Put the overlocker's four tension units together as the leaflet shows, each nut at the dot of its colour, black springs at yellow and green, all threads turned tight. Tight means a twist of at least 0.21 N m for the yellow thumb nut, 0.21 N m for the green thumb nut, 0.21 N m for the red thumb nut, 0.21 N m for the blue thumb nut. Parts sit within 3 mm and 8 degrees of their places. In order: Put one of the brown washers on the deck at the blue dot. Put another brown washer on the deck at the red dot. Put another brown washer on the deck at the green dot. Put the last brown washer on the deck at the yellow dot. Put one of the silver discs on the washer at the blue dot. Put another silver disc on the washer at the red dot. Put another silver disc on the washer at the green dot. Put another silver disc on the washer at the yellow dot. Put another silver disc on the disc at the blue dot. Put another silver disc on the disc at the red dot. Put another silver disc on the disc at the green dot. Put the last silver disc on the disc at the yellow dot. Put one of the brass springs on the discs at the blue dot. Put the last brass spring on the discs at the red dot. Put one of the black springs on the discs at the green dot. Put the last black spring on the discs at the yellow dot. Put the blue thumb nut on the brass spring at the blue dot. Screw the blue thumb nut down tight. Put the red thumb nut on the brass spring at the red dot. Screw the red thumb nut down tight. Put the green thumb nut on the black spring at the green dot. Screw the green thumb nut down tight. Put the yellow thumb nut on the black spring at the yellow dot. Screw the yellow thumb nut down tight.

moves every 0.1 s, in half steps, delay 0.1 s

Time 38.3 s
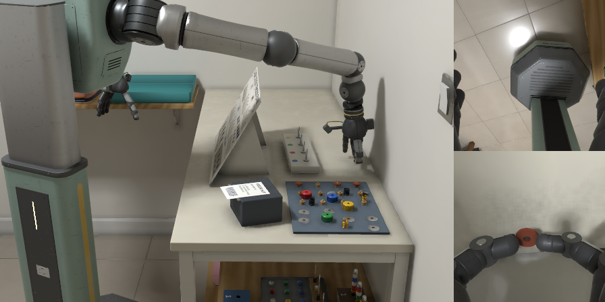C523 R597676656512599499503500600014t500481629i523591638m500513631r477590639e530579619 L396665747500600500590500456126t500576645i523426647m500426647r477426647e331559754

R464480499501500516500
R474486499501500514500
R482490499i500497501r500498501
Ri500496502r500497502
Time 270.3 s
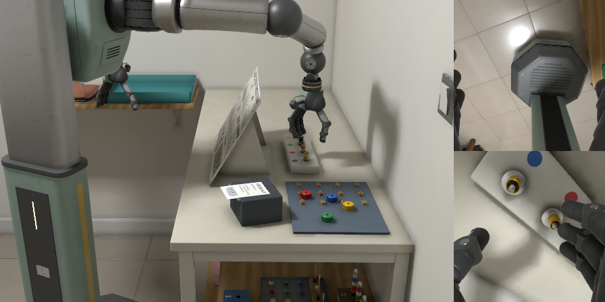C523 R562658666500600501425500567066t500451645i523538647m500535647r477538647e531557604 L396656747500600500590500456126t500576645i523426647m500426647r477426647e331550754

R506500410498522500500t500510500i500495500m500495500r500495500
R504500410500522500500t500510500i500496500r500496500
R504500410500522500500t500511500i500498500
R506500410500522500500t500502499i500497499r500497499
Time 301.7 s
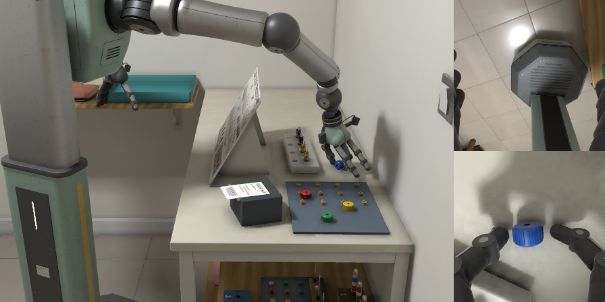C523 R584679655518597513554501416039t500471645i523602629m500528647r477603629e529565597 L396656747500600500590500456126t500576645i523426647m500426647r477426647e331550754

R500496502481500529500
R500498500483500525500
R498496500489500516500
R498496498
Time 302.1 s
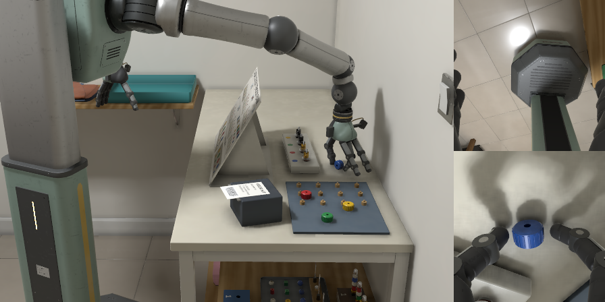C523 R585679656500600501554501416039t500471645i523602629m500528647r477603629e530570617 L396656747500600500590500456126t500576645i523426647m500426647r477426647e331550754

hold
hold
hold
hold
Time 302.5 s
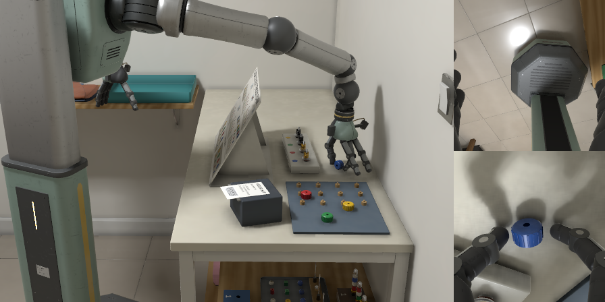C523 R585679656497600499554501416039t500471645i523602629m500528647r477603629e530572622 L396656747500600500590500456126t500576645i523426647m500426647r477426647e331550754

hold
R498500500t500502500m500498500
Rt500505500m500495500
hold
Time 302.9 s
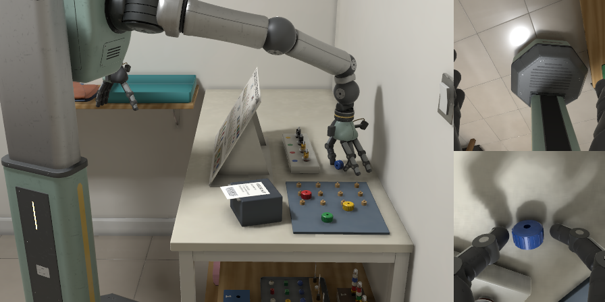C523 R585679656497600499554500416039t500471645i523602629m500528647r477603629e530572622 L396656747500600500590500456126t500576645i523426647m500426647r477426647e331550754

Rt500505500m500495500
Rt500505500m500495500
Rt500505500m500495500
Rt500505500m500495500
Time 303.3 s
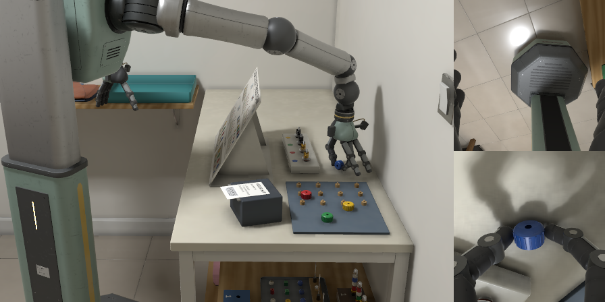C523 R585679656497600499554500416027t500477645i523602629m500522647r477603629e530572622 L396656747500600500590500456126t500576645i523426647m500426647r477426647e331550754

Rt500502499i500500501m500496499r500499501
Rt500505498i500497503m500491497r500496504
Rt500506498i500494505m500489496r500494505
Rt500508498i500494505m500489496r500494505
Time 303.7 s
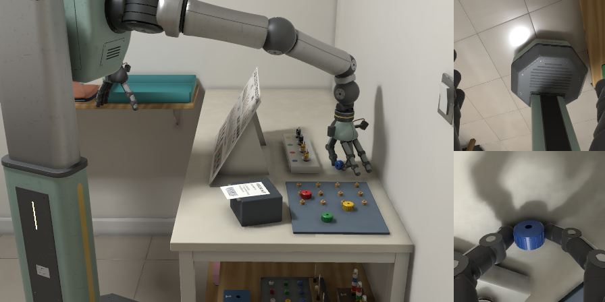C523 R585679656497600499554500416025t500478645i523601630m500520647r477601631e530572622 L396656747500600500590500456126t500576645i523426647m500426647r477426647e331550754

R496494498500500498500i500494505r500491507
R496490498504500494500i500494505r500494504
R496490496509500486500t500507498i500493505r500496503
R494492494513500477500i500493505
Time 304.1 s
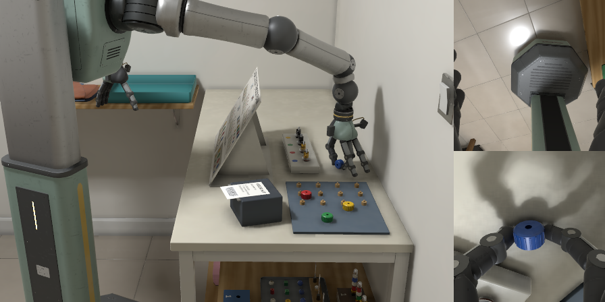C523 R585678656501600501554500416024t500478645i523594636m500520647r477589640e530571619 L396656747500600500590500456126t500576645i523426647m500426647r477426647e331550754

R492494496517500473500i500493504r500501499
R492494498519500471500i500494504
R492496498519500469500
R494498500519500469500i500495503r500497501
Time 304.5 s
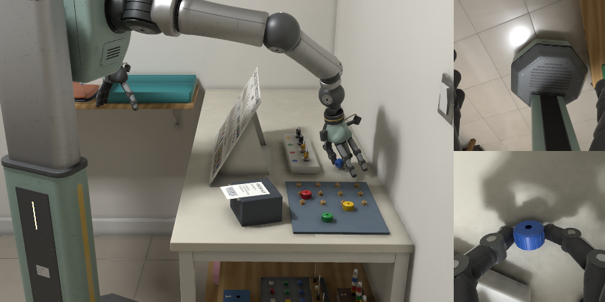C523 R584678655521597512554499416024t500478645i523586641m500520646r477588640e530566600 L396656747500600500590500456126t500576645i523426647m500426647r477426647e331550754

R494500498519500469500i500498501r500496502
R494500498517498467500r500495503
R492500496515498467500i500499500r500494503
R492500498517498467500
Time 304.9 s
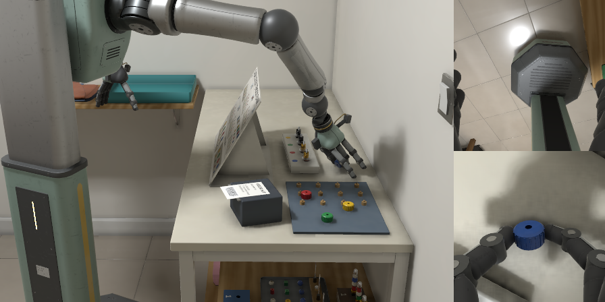C523 R584678656542587524554497416024t500478645i523584643m500520646r477584642e527562589 L396656747500600500590500456126t500576645i523426647m500426647r477426647e331550754

R494500498517500469500
R494502498515498469500i500497501r500497501
R496502498513498473500
R496504498511500478500i500496501r500498501
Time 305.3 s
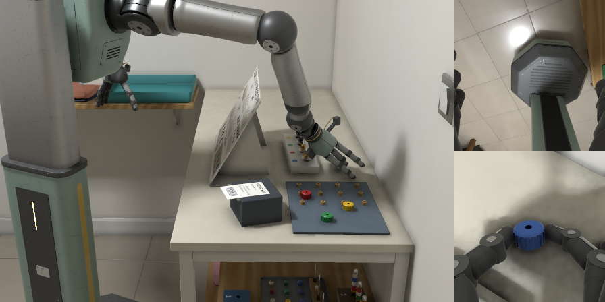C523 R583679655560573533554494416024t500478645i523581644m500520646r477579645e526563585 L396656747500600500590500456126t500576645i523426647m500426647r477426647e331550754

R496504498507500486500
hold
R500502500
R500502500t500505499m500492498
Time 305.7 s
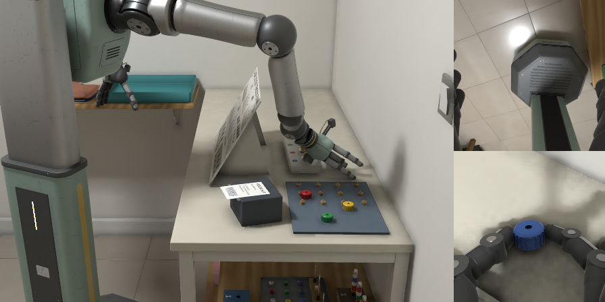C523 R583679655566566536553493416024t500478645i523578645m500520646r477579645e526565586 L396656747500600500590500456126t500576645i523426647m500426647r477426647e331550754

Rt500502499m500497499r500499500
Rt500499500m500501500r500499500
Rr500499500
Rt500499500m500501500r500500501
Rt500499500r500500501
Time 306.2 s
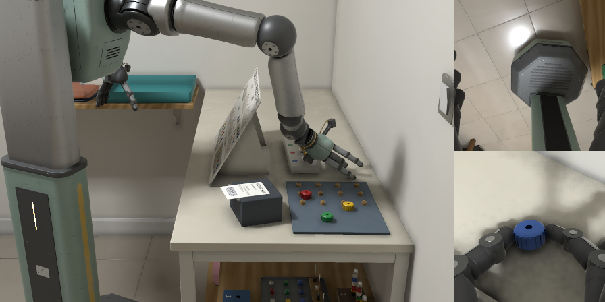C523 R583679655566566536553492416027t500477645i523578645m500522647r477579644e526566587 L396656747500600500590500456126t500576645i523426647m500426647r477426647e331550754

Rt500496500i500503499m500503500r500502499
Rt500493500i500510495m500506500r500506497
Ri500516491r500515491
Ri500514492r500516490
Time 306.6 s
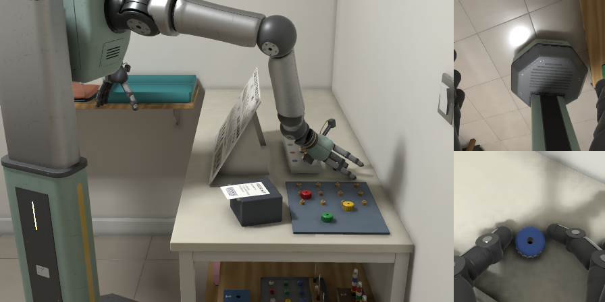C523 R583679655566566536553493416035t500473645i523583642m500526647r477583643e526566587 L396656747500600500590500456126t500576645i523426647m500426647r477426647e331550754

Ri500511493r500515489
Ri500509494r500512491
Ri500508494r500507494
Ri500506495
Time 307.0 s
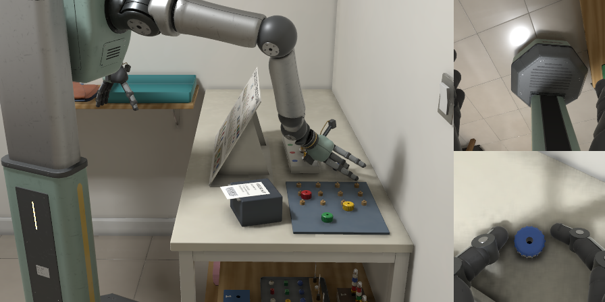C523 R583680655566566536553493416041t500470645i523598633m500528647r477601630e526566587 L396656747500600500590500456126t500576645i523426647m500426647r477426647e331550754

hold
Rr500502498
hold
R498496500500500502500
R498488500494502510500
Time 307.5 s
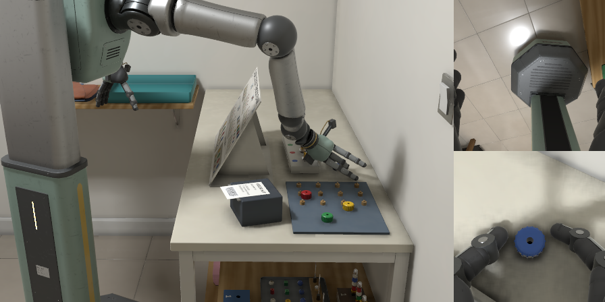C523 R583679655566566537553494416041t500470645i523602629m500528647r477600631e526566587 L396656747500600500590500456126t500576645i523426647m500426647r477426647e331550754

R498480500489504520500
R500470500485504535500
R500464500480506545500r500503497
R502466498476508553500
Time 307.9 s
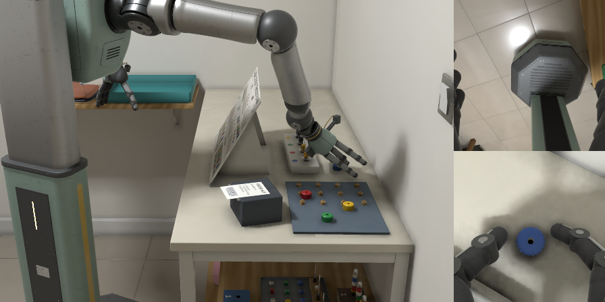C523 R583677656556577531553496415041t500470645i523602629m500528647r477600631e526561585 L396656747500600500590500456126t500576645i523426647m500426647r477426647e331550754

R500476498474508557500
R502486500472508557500
R500492502472506551500
R496496502478504541500e513528612
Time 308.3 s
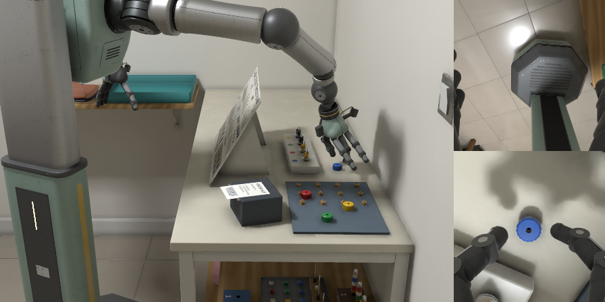C523 R584672655522597512548500412041t500470645i523602629m500528647r477600631e529563594 L396656747500600500590500456126t500576645i523426647m500426647r477426647e331550754

R496496502485504529500
R498494500491502514500
R496498498
R496498498
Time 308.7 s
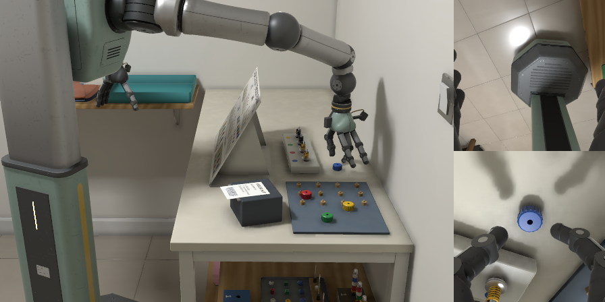C523 R583672655500600500546500411041t500470645i523602629m500528647r477600631e531567612 L396656747500600500590500456126t500576645i523426647m500426647r477426647e331550754

hold
hold
Rt500494502i500496503m500507501r500499500
Rt500479504i500487509m500520503r500492506
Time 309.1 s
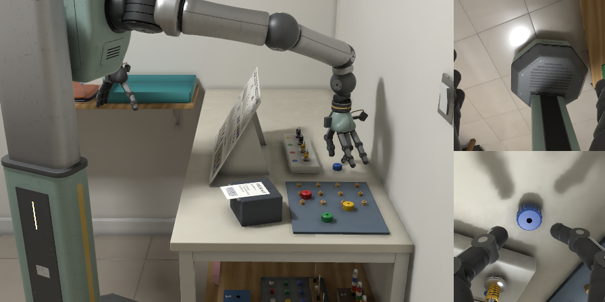C523 R583672655500600500546500411041t500470645i523602629m500528647r477600631e531568613 L396656747500600500590500456126t500576645i523426647m500426647r477426647e331550754

Rt500464502i500478514m500536502r500482512
Rt500464499i500476514m500537499r500483510
Rt500470496m500524497r500485507
Rm500514497r500493502
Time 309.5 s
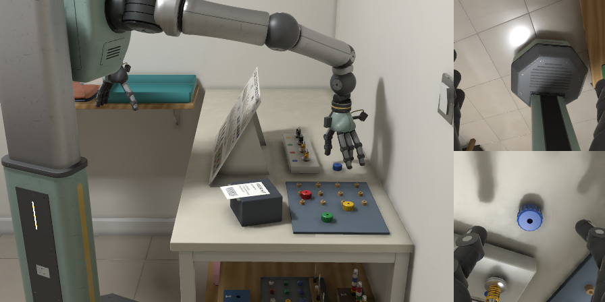C523 R583672655500600500546500411100t500442649i523584642m500560650r477582645e531568613 L396656747500600500590500456126t500576645i523426647m500426647r477426647e331550754

Rt500490497r500498499
Rm500504499
Rt500500499i500497500m500499499r500501497
Rt500504500i500494501m500495500r500497498
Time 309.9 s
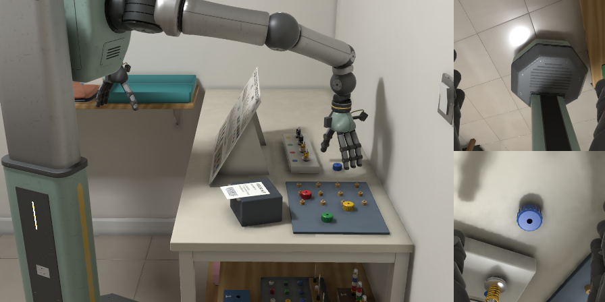C523 R583672655500600500546500411126t500425645i523575646m500574647r477571649e531568613 L396656747500600500590500456126t500576645i523426647m500426647r477426647e331550754

Rt500508500i500491500m500492500r500493499
Rt500510500i500490500m500490500r500491500
Rt500510499i500489499m500490499r500490499
Rt500508499i500490499m500490499r500489499
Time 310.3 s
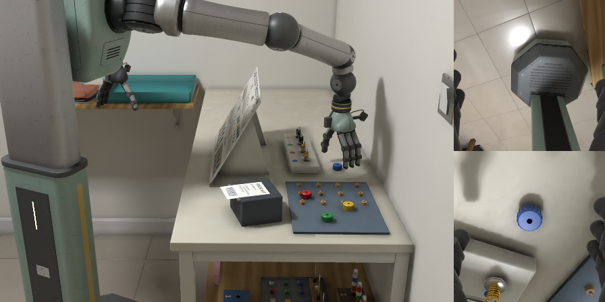C523 R583672655500600500546500411118t500431646i523567647m500567647r477567647e531568613 L396656747500600500590500456126t500576645i523426647m500426647r477426647e331550754

Rt500507500i500490500m500490500r500489500
Rt500506500i500489500m500489500r500489500
Rt500507499i500489500m500488500r500489500
Rt500508499i500488500m500488500r500489500
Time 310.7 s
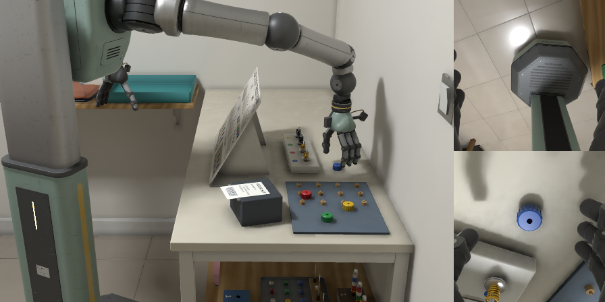C523 R583672655500600500546500411094t500441645i523553646m500553647r477552647e531568613 L396656747500600500590500456126t500576645i523426647m500426647r477426647e331550754

Rt500508499i500488500m500488500r500488500
Rt500509500i500488500m500489500r500488500
Rt500509500i500488500m500488500r500488500
Rt500510500i500489500m500489500r500489500
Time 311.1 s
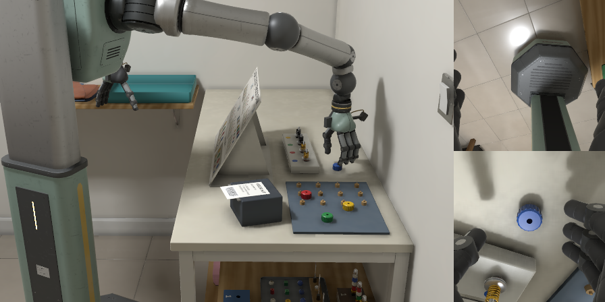C523 R583672655500600500546500411072t500449645i523539646m500539647r477539647e531568613 L396656747500600500590500456126t500576645i523426647m500426647r477426647e331550754

Rt500510500i500495500m500495500r500495500
Rt500510500i500495500m500495500r500495500
Rt500511500
Ri500500501m500499500r500499500
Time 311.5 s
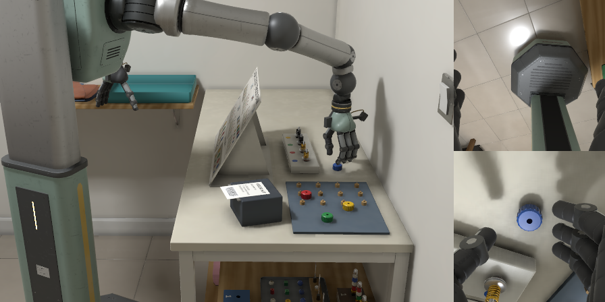C523 R583672655500600500546500411053t500460645i523530646m500530647r477530647e531568613 L396656747500600500590500456126t500576645i523426647m500426647r477426647e331550754

Rt500503500i500498500m500497500r500497500
Ri500499500m500499500r500499500
Rt500503500
Rt500501500
Rt500505499i500498499m500498499r500498499
Rt500502500i500500499m500501500r500501500
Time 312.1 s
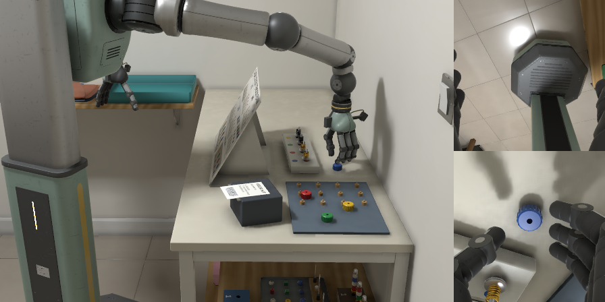C523 R583672655500600500546500411040t500468645i523527646m500526646r477526646e531568613 L396656747500600500590500456126t500576645i523426647m500426647r477426647e331550754

Ri500499500m500500499r500499500
Rt500504500i500499500m500499500r500499500
R498498498t500502500i500501500m500501500r500501500
Rt500503499i500499500m500499500r500499500
Rt500500501i500501500m500501500r500501500
R496500500
Rt500499500
hold
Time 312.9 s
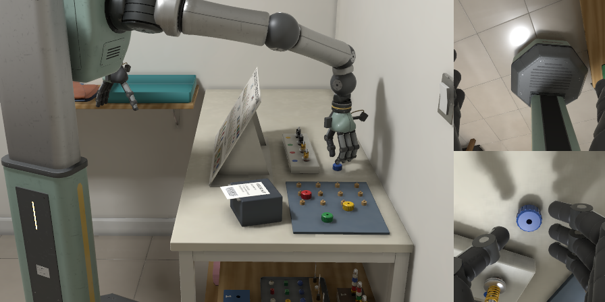C523 R583672655500600500546500411038t500471645i523527646m500527646r477526646e531568613 L396656747500600500590500456126t500576645i523426647m500426647r477426647e331550754

R498498498
hold
hold
R496498498
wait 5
R496496498
hold
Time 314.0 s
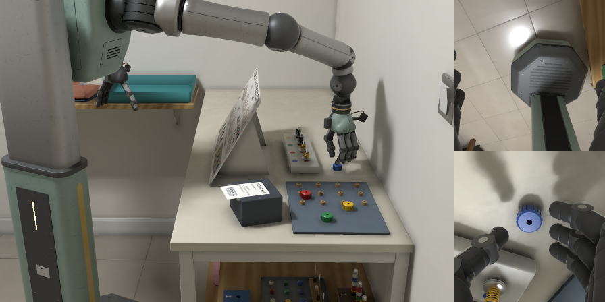C523 R583672655500600500546500411039t500470644i523527646m500527646r477527646e531568613 L396656747500600500590500456126t500576645i523426647m500426647r477426647e331550754

hold
hold
R498510498
R500522498
R498526498
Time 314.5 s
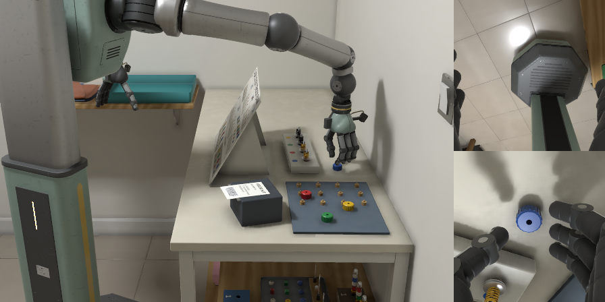C523 R583672655500600500546500411039t500470644i523527646m500527646r477527646e531568613 L396656747500600500590500456126t500576645i523426647m500426647r477426647e331550754

R496524500
R498516498
R498510498
hold
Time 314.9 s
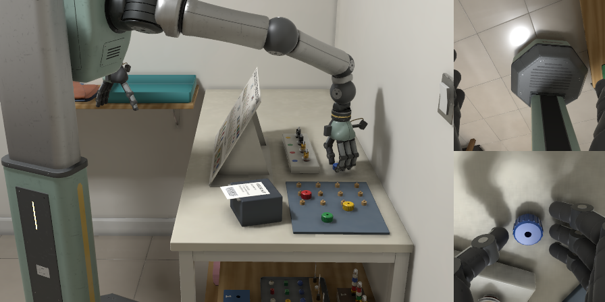C523 R583679655500600500546500411039t500470644i523527646m500527646r477527646e530571616 L396656747500600500590500456126t500576645i523426647m500426647r477426647e331550754

R496500500
Rt500501500i500499500m500499500r500499500
Rt500504500i500496500m500496500r500496500
hold
Rt500504500i500496500m500496500r500496500
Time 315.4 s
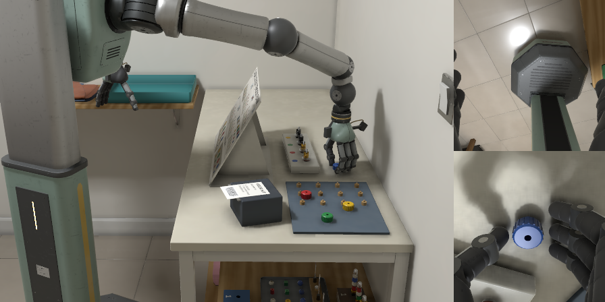C523 R583680655500600500546500411037t500471644i523526646m500526646r477526646e530572616 L396656747500600500590500456126t500576645i523426647m500426647r477426647e331550754

Rt500504500i500496500m500496500r500496500
Rt500504500i500496500m500496500r500496500
Rt500504500
Rt500501500i500500501m500500501r500499500
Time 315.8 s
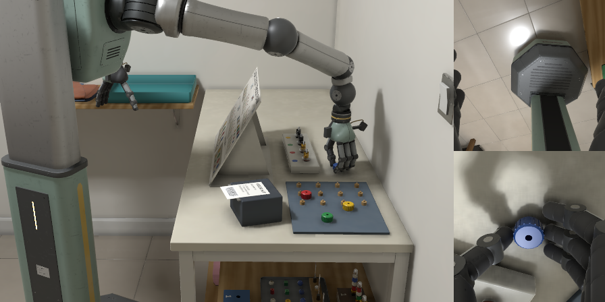C523 R583680655500600500546500411027t500476645i523521646m500521646r477521646e530572616 L396656747500600500590500456126t500576645i523426647m500426647r477426647e331550754

Rt500504499i500499500m500498500r500499500
Rt500507498i500498499m500496499r500498499
hold
R496490498t500507498i500496499m500494498r500496499
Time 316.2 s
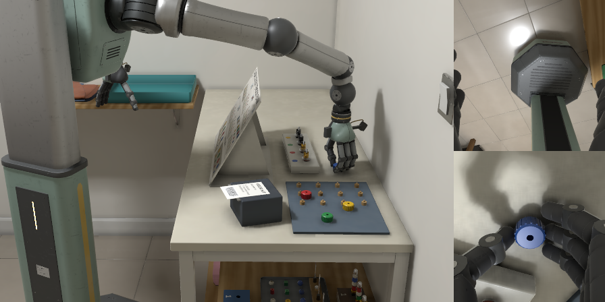C523 R583680655500600500546500411026t500478644i523519646m500522647r477519646e530572616 L396656747500600500590500456126t500576645i523426647m500426647r477426647e331550754

R496482498m500493498
R498474498m500492498
R498472500
R496468498m500491498
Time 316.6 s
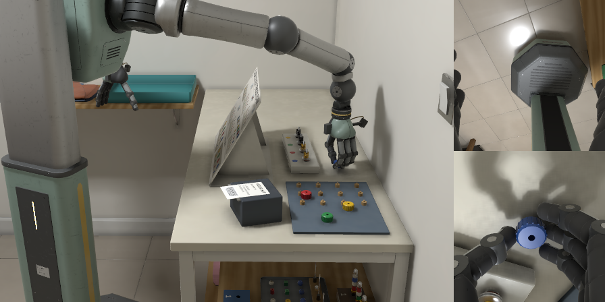C523 R583676655500600500546500411025t500480644i523516645m500522647r477516645e530570615 L396656747500600500590500456126t500576645i523426647m500426647r477426647e331550754

R496466498
R498476500
R498490498
hold
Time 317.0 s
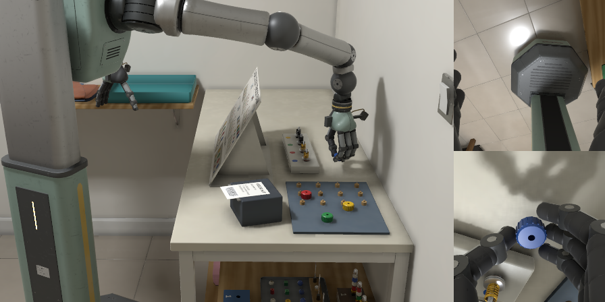C523 R583671655500600500546500411025t500479644i523516645m500522647r477516645e531567612 L396656747500600500590500456126t500576645i523426647m500426647r477426647e331550754

hold
R496488498
R496476498
R492458500502498500500
R482446501500494500500
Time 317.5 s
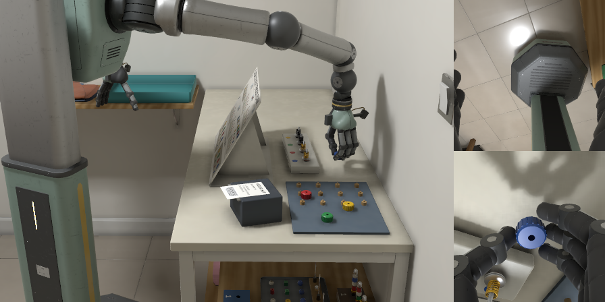C523 R583669655500600500546500411025t500479644i523516645m500522647r477516645e531566611 L396656747500600500590500456126t500576645i523426647m500426647r477426647e331550754

R458448502500482500500
R434456505500472500500
R420468505500474500500
R414478508500480500500
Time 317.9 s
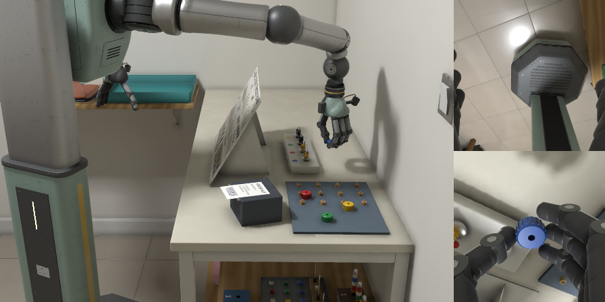C523 R575659655500600500557500418025t500479644i523516645m500522647r477515645e531561602 L396656747500600500590500456126t500576645i523426647m500426647r477426647e331550754

R420494507500488502500
R440508504
R464518503
R488518500500500500500
